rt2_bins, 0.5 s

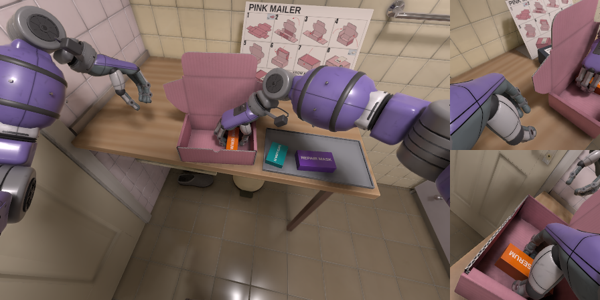R 539 28 841, 0 0 -100, -6 100 0, 41, tips 16 21 124, 21 77 125, 4 76 125, -13 76 122. L 552 289 960, -20 -29 -94, -93 37 9, 24, tips 15 -28 124, 21 -66 125, 4 -67 125, -13 -67 121. Base. Head 7 53. Camera 167 9 1286, 60 7 -79, 12 -99 0

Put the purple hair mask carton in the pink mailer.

0 123 123 183 128 128 109 35 127 115 128 128 139 128 128 139 128 128 140 128 128 128 128 128 128 128 191 128 128 128 128 128 128 128 128 128 128 128 128 128 128 128 128 128
